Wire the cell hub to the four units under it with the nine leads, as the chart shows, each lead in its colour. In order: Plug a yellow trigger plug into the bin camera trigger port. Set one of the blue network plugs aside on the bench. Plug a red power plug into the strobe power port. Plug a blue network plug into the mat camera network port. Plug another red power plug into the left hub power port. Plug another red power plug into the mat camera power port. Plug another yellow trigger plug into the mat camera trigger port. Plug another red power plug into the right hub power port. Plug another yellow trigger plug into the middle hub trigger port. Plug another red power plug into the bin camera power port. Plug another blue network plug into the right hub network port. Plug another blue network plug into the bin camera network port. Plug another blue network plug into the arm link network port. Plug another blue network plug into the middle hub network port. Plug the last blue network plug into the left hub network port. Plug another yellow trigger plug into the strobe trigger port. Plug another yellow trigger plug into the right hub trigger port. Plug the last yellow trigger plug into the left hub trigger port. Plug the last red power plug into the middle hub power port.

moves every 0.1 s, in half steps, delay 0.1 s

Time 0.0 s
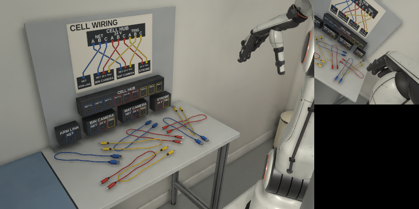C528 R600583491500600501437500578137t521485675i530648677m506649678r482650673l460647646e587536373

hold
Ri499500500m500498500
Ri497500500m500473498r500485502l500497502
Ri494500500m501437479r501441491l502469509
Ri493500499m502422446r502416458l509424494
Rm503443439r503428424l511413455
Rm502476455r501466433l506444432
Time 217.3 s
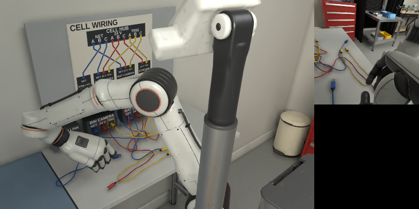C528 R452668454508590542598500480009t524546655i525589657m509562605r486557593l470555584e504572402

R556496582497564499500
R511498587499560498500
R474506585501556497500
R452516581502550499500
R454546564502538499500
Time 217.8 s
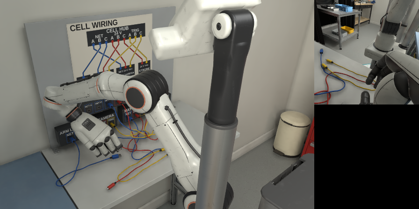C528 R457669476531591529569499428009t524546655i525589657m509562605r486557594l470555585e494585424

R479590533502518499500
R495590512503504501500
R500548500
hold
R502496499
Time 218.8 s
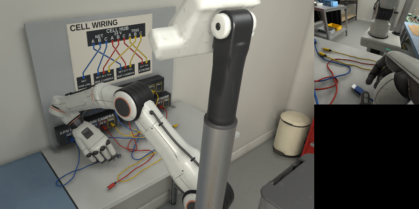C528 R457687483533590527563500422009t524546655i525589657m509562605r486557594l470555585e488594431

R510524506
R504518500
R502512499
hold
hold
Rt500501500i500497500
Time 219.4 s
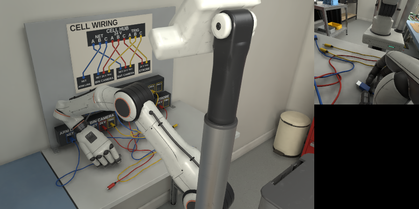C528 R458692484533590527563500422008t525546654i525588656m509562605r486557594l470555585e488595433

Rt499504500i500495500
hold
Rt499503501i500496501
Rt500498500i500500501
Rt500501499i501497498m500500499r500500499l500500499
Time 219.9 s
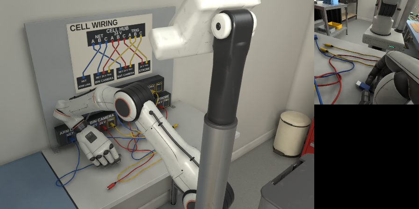C528 R458692484533591527563500422003t525549654i525584657m509562605r486557594l470555585e488595433

Rt500505498i501495497m500499495r500500496l500500496
Rt500507497i501493496l501500496
R504500498m500500495r500500496l501501496
R504492498t500507498i501493498m500500495r500500496l501501496
R504484498i501493498r500500496
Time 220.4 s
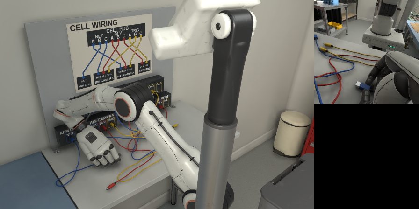C528 R458693484533591527563500422000t525550653i526582655m509562600r486557589l470556580e488595433

R502472499t501504500i501496499m500500496r500501496l500501497
R502466499t501502500i500498499m500500496r500501496l500501497
R502458499m500500496r499501496l500501497
R503456501500500500500i500497498m500500496r499501496l500501497
R503470501m500501497
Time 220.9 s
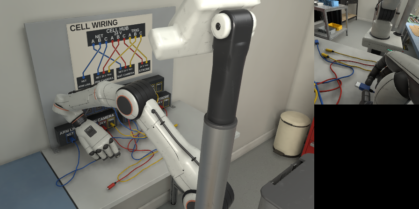C528 R458683484532591527563500422001t524550654i526582656m509562592r486558582l470558574e490592431

Rt501504498i501496498r500502498l500501498
Rt501505498i501495498m500502498r500502498
Rt501502499i500498499l500501499
R506494495500496500500t501503499i500497499m500501500r500501500
R524478472500480500500t501507497i501493496m500500502l501500501
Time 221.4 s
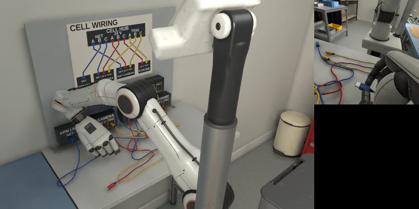C528 R459682484533591527563500423002t524550654i526582656m509564589r486560580l469559572e490592431

R544458446500462500500t502510496i502490495m500500501
R556444433500452500500t502512495i502489494l501500500
R558440438499450498500t503514494i503487493m500500499r499501499
R557432453499448498500t503517492i503484491l500500499
R552414482499446498500t503519491i504481490m500500499
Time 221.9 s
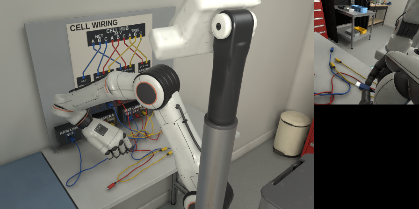C528 R471668470517591539591501457001t525551653i526582656m509564590r486561580l469559573e510570409

R542400512498442496500t503522489i504479488
R526406534498442496500t504523488i505478487r500500499
R503426550500442496500i505478486
R470458572503442496500t504525487i505476486
R442488588503442496500
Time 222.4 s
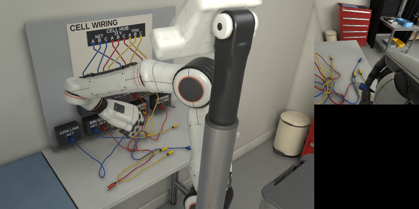C528 R473647481495591542599500512000t525551654i526582656m509564589r486561579l469559572e530563398

R430500597501440497500
R429498597502440499500
R428498596504440503500
R434502586504448503500
R446512570504464503500
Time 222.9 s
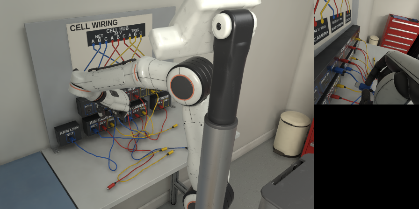C528 R454648504478591534582499557000t525551654i526581657m509564589r486561579l469559572e527564402

R458518558504480503500
R471520540
R482516525
R492508511
hold
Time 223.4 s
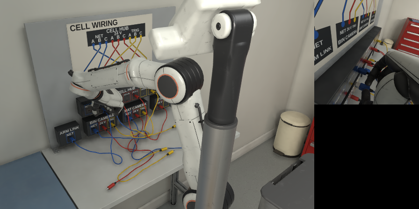C528 R444653515473591532574498567000t525551654i526581657m509564589r486561579l469559572e519567409

Rt504521489i504480488m500501498r500501499l500501499
R502496499501500502500t503517492i503484491m500501497r500502497l500501498
Rt502512495i502488494m500501497
R499498503503502501500m500500499r500500499l501500500
R495498507503504501500i502489494m500500501r500499501
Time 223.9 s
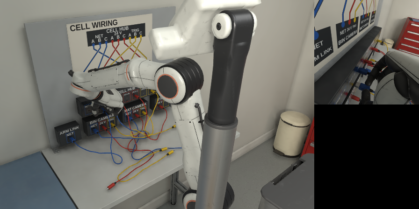C528 R444652516473590533574498567001t524551654i526581657m509565586r486562577l468560570e519567409

R493498508
R496496509
R496498509
R496498509t503512495i502488494m500499501l501499501
Rt503515493i503486492r499500501
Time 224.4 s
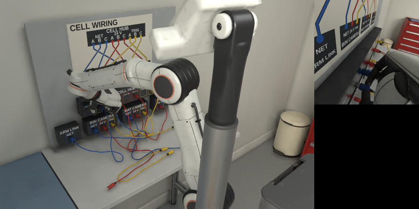C528 R442652518473590534575498566001t524551654i526581657m509565588r486561578l469560571e517568411

Rt503518491i503484490
Rt504521490i504481489
R500500504t504523488i504479487
R500502504501498502500t504526486i505476485
R499502507505496504500
R497502511505494506500
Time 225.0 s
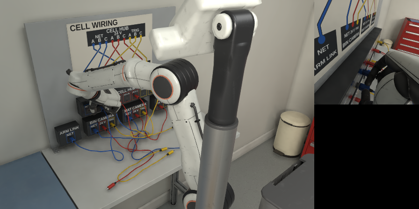C528 R442652518473590535575497566000t525551654i527581657m509564588r485561579l469559572e517568411

R495502512t505525486
R493502513
R491502514
R490502516
R489502519t504525486
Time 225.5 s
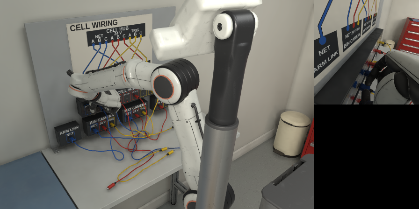C528 R441652520471588537575497566000t524551654i526581657m509564588r485561579l469559572e516569411

R489502519
hold
hold
R497502508t503523488i504478486
R500500504t502511495i502490494
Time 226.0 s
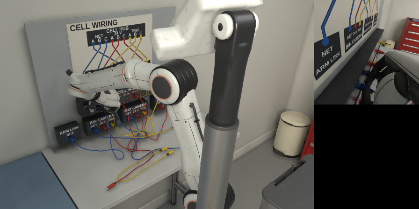C528 R440652521471588537575497566000t524551654i526581657m509564588r485561579l469559572e516569412

R502500504t500499500i499500500l500500501
R502496504i499501500l500500501
R504484498t500498500i500502500l501500500
R511470490t500498500i500503500l501500499
R526458471500502500500t500497500i500504500
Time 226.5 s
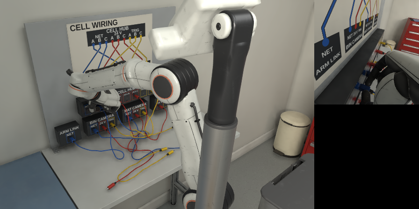C528 R441650520470588537574497567004t524549654i526583657m509564588r485561580l469559572e518568410

R542456451500508500500i499505500m500498507r501497504l501497503
R558464430498524501500m500499508r500498504l501497508
R574478417497540499500m499501510r500497510l501498506
R592490435497552499500m499500509l501499504
R607494463497560499500t501500500m500499508r500499504l501500502
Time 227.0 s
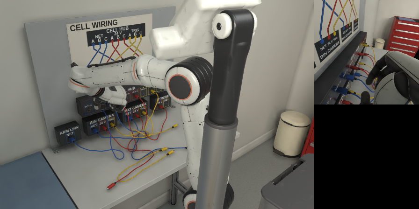C528 R456641504478588542587498549009t524545655i525588657m509563598r486558587l469556579e528564401

R615500488496560497500r500500503l501500502
R622500496495560498500m500500503r500500503l501500502
R623500499496560500500l500500502
R623500502497562499500r500500503l500500502
R625502503498562496500l500500503
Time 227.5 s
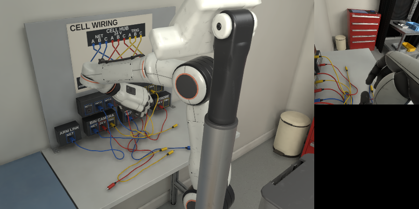C528 R489641501501589546600501497009t525545654i525588657m509562605r486557592l469556582e531564402

R625502503496562497500
R623500504496562497500l501500502
R626502505496562497500
R617508505499560498500
R607520503499562498500
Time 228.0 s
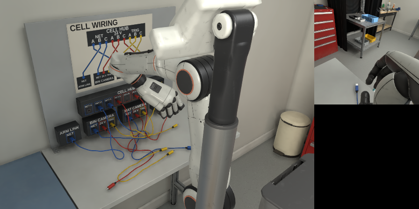C528 R523642502524590536583501444009t525546654i525588657m509562605r486557594l470556585e532565409

R569558503499562498500
R530600502499562498500
R505622502499562498500
R500626500498558501500
R500624500499544503500
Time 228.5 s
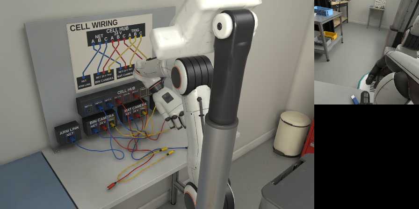C528 R536661502539590519544500410009t525545655i525588657m509562605r486557594l470556585e529571427

R502616499501530502500
R502570499502516504500
R501524497
hold
R501496497501498502500
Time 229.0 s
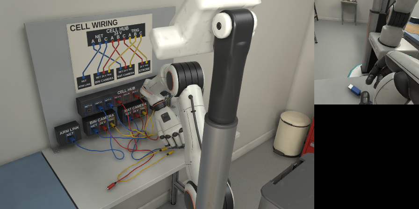C528 R536684501542590508519499402009t525545655i525588657m509562605r486557594l470556585e526580442

hold
R500500500
R504502500
R522514504
R538528508
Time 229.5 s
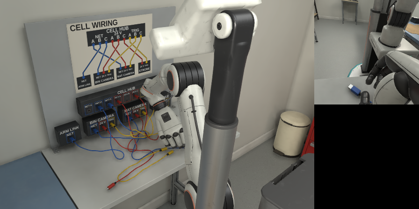C528 R538685502542591508520500402009t525545655i525588657m509562605r486557594l470556585e527580442

R532534506
R516528501
R505522497
R501514497
R501508497
